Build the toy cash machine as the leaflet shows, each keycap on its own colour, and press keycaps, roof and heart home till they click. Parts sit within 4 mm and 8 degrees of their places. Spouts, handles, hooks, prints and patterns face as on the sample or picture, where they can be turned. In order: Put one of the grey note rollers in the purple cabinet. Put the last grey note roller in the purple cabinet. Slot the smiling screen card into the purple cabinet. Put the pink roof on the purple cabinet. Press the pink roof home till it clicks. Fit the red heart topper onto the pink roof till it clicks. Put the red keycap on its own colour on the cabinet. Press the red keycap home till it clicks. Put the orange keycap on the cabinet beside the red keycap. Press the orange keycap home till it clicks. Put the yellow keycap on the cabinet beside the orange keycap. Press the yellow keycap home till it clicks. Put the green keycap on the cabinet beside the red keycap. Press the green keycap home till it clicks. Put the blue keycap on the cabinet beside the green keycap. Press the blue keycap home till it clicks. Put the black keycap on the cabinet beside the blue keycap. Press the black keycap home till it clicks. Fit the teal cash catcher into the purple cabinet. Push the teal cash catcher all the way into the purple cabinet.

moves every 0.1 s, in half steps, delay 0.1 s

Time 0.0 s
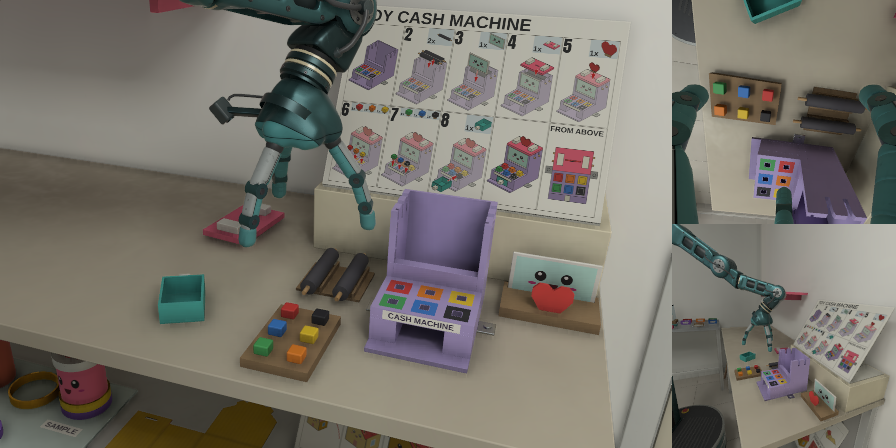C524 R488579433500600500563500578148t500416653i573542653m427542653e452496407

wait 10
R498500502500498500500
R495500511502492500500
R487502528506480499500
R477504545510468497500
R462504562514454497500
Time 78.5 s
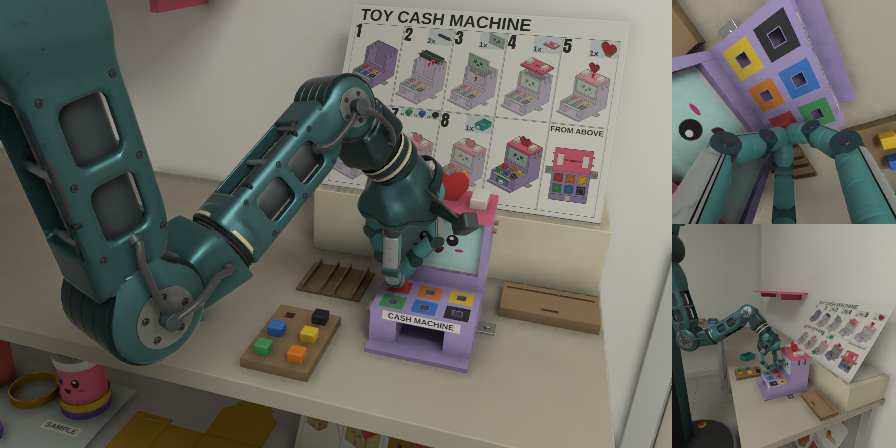C524 R519595428507597522403512480000t500496649i509505651m491505651e459570368

R472484481494500503500t500500499i492495495m509495495
R441486456490500503500t500491502i504502500m496502500
R419500436488500503500t500484503i512507502m488507502
R412512431486500503500i512507502m488507502
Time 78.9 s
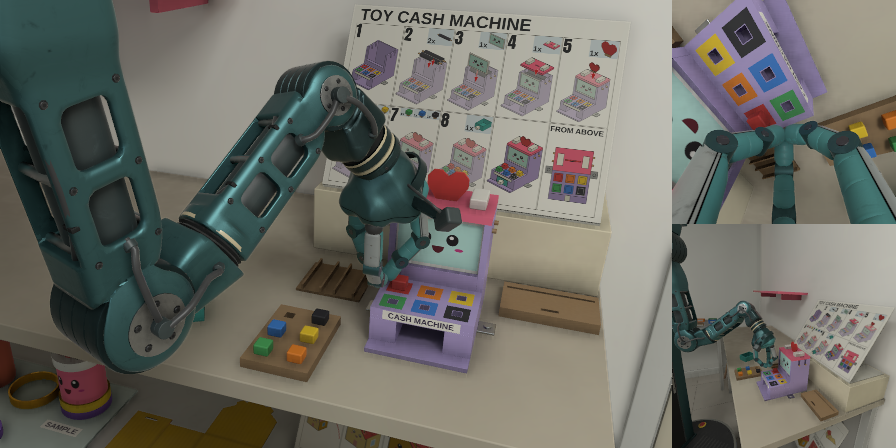C524 R513593423505598517403509479000t500492650i508504650m493504651e456570365

R414522431486500503500
R423530436486500505500
R438534450490500505500
R456530466492500503500
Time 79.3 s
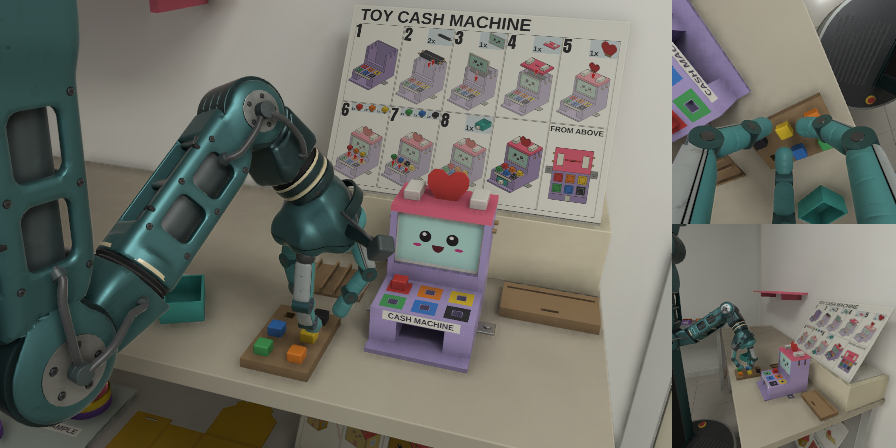C524 R494598407503600507402504479028t500478653i519511652m481511653e445571350

R478518482
R493508495
hold
hold
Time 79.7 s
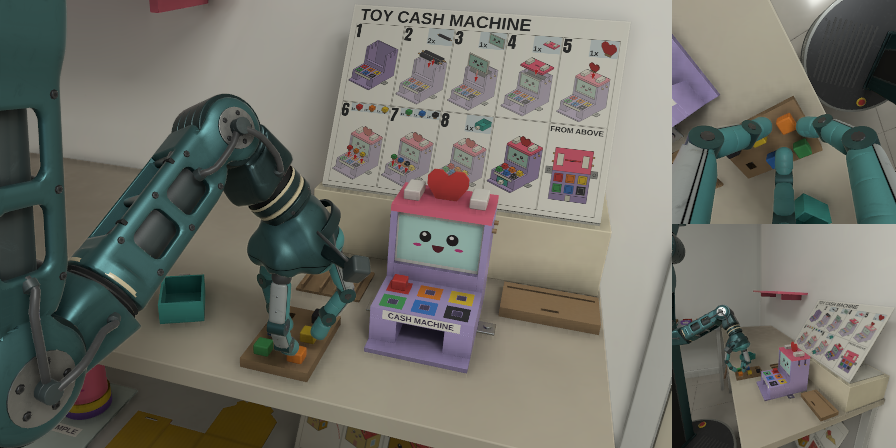C524 R489601404502600505402503479028t500478653i519511652m481511653e442570344

hold
hold
R498510502
R498520502
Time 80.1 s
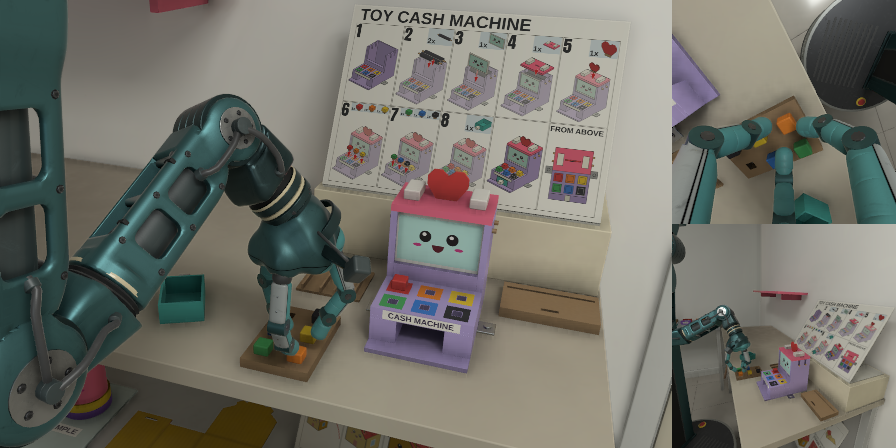C524 R489601404502600505402503479028t500478653i519511652m481511653e442570344

R498526502
R500524500
R500516500
hold
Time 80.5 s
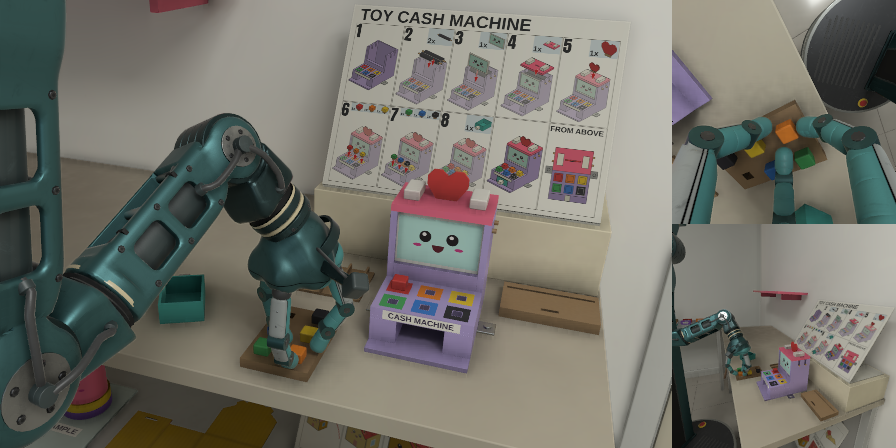C524 R489606404502600505402503479028t500478653i519511652m481511653e441569342

hold
Rt500503500i498499500m503498500
Rt500505500i496498500m505497500
Rt500505500
Rt500505500i496498500m505497500
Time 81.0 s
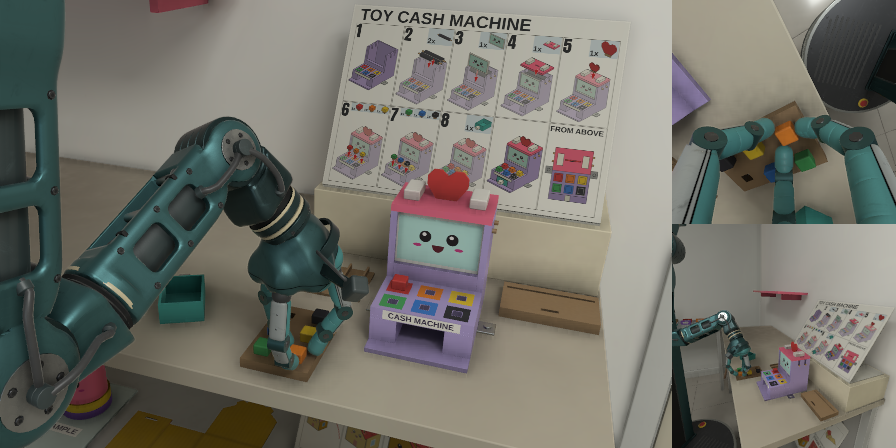C524 R489607404502600505402503479022t500481653i517510652m484509653e441569342

Rt500502499i499499499m502499499
Rt500506497i493496496m508495496
Rt500511494i487492492m514492491
Rt500513493i484491491m517490490
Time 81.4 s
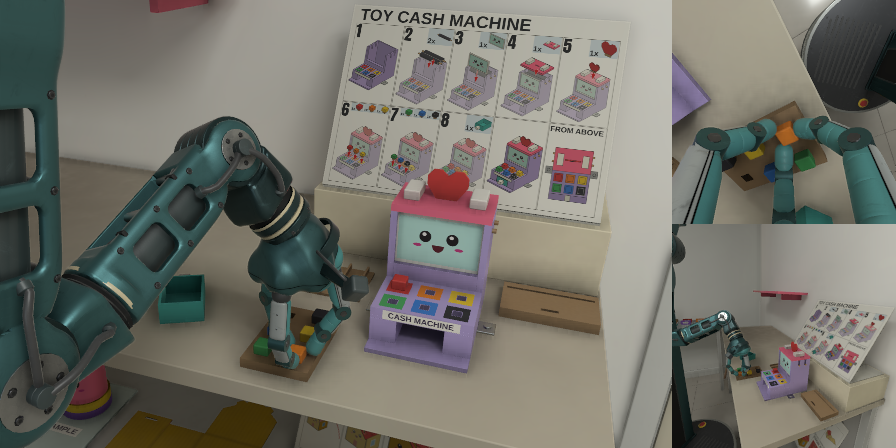C524 R489607404502600505402503479019t500483652i516509652m485509653e441569342

hold
Rt500512494
hold
hold
R500482500
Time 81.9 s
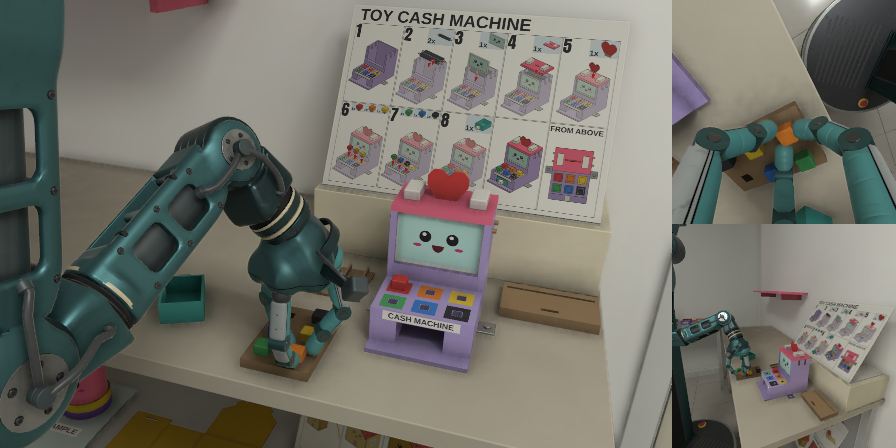C524 R489607404502600505402503479017t500484652i516509651m486508652e441569342

R504464502
R526452513504500502500
R551448527508500503500
R574450538512500503500
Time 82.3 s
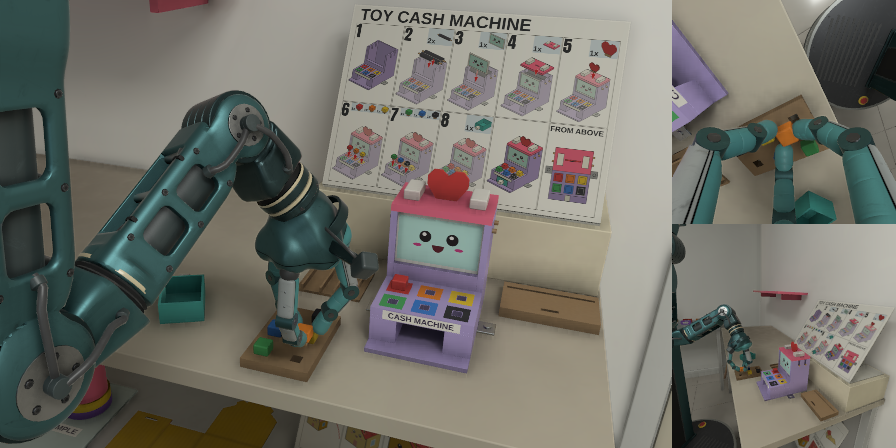C524 R493599406501600507402503479017t500484652i516509651m486508652e443570346

R585460543512500503500
R591470545514502503500
R593482547515502505500
R591498547514502503500
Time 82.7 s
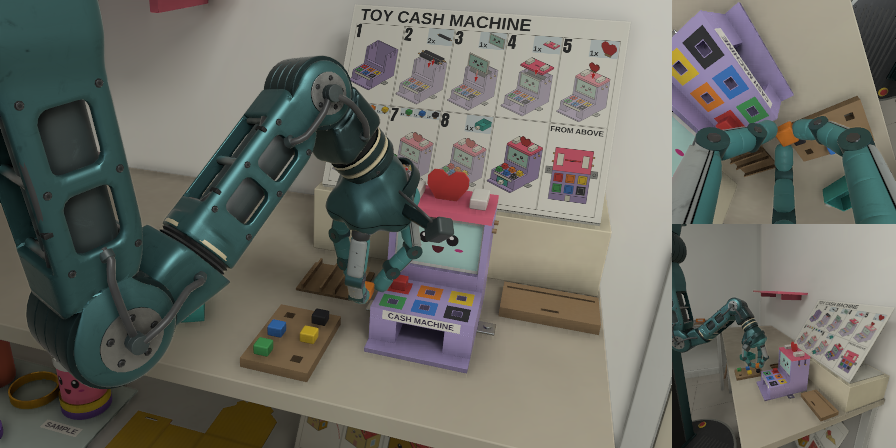C524 R508592414499599515402502479017t500484652i516509651m486508652e453571361

R587508543514502503500
R568516535512502501500
R547516525510500501500
R522512514506500499500
